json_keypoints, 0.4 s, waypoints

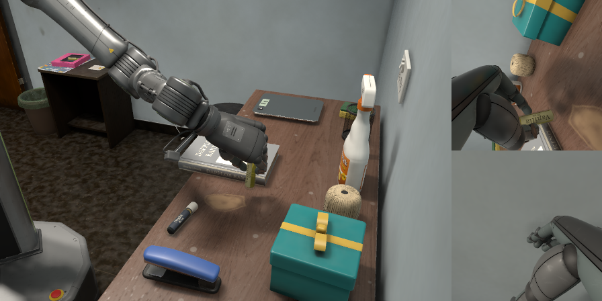R 703 -277 309, 88 45 -14, 46 -89 3, 114, tips 18 -13 147, 25 124 148, 5 125 149, -15 125 145, -33 123 122. L 585 686 86, -36 44 -83, -76 -65 -1, 8, tips 19 -36 148, 19 -71 149, 8 -54 75, -12 -51 67, -26 -50 61. Camera 1205 331 574, -77 36 -53, 43 90 0
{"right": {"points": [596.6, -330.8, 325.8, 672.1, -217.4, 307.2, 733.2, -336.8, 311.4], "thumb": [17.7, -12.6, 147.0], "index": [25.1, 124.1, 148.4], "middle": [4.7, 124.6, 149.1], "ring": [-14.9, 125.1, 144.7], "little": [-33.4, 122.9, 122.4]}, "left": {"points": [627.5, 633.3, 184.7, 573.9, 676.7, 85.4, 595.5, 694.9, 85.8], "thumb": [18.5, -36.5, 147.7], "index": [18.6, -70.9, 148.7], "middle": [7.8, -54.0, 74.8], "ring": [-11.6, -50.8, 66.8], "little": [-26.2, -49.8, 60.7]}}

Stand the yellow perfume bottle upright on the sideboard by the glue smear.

{"right": {"points": [596.5, -330.8, 325.7, 671.9, -217.3, 307.4, 733.1, -336.7, 311.5]}, "left": {"points": [623.8, 612.7, 163.2, 559.1, 674.9, 83.0, 574.4, 687.8, 83.1], "thumb": [20.5, -52.5, 143.3], "index": [21.7, -56.1, 143.1], "middle": [7.7, -53.1, 75.4], "ring": [-11.7, -51.0, 66.5], "little": [-25.8, -49.9, 60.8]}}
